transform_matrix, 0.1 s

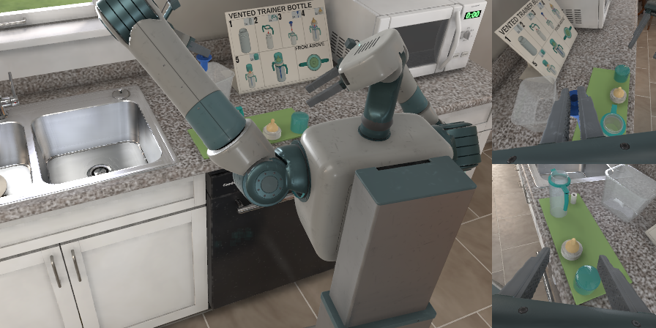R 563 -78 170, 25 72 -65, 95 -32 1, 76. L 653 248 310, 41 -71 -58, -87 -50 0, 12. Base. Camera -729 523 1008, 75 -23 -62, -27 -96 3
right matrix: 0.202 0.948 0.247 0.563 0.617 -0.319 0.719 -0.078 0.760 0.007 -0.650 0.170; gripper: 0.076
left matrix: 0.291 -0.866 0.407 0.653 -0.501 -0.501 -0.706 0.248 0.815 0.001 -0.580 0.310; gripper: 0.012
base: 0.000 0.000 0.000

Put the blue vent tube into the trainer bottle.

left matrix: 0.289 -0.866 0.409 0.653 -0.501 -0.501 -0.706 0.247 0.816 0.000 -0.578 0.310; gripper: 0.000
